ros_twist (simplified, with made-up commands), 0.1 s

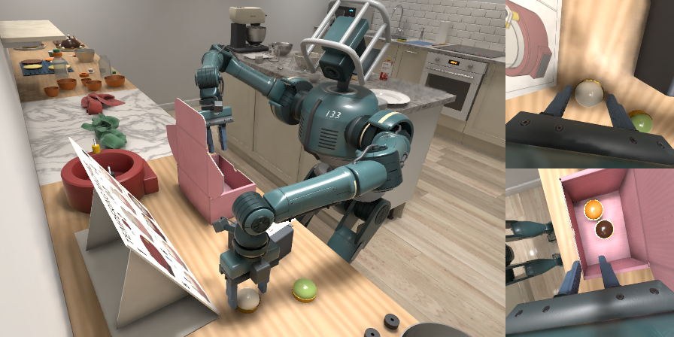R 441 -99 1014, 1 28 -96, 100 -1 0, 33. L 615 340 907, 1 -1 -100, -100 0 -1, 64. Base. Camera 896 729 1476, -51 -71 -49, -83 56 4

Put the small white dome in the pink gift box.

right_twist: {linear: {x: 0.000, y: 0.000, z: 0.000}, angular: {x: 0.00, y: 0.00, z: 0.00}}
right_gripper: {position: 0.033}
left_twist: {linear: {x: -0.002, y: 0.004, z: -0.022}, angular: {x: 0.00, y: 0.00, z: 0.00}}
left_gripper: {position: 0.062}
cmd_vel: {linear: {x: 0.000, y: 0.000}, angular: {z: 0.00}}
